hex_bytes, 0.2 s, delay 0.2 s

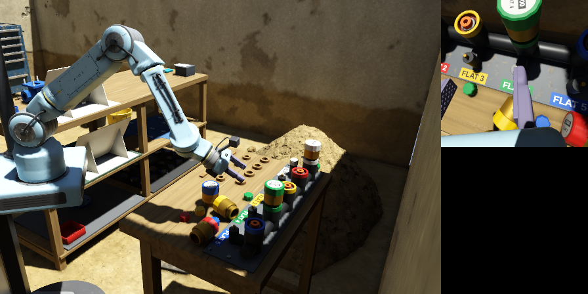R 72 515 934, 82 56 -10, -12 0 -99, 72. Base. Camera 674, 1 41 91, 100 -3 0

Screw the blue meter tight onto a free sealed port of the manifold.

62771373A8086FF7E0005800800800
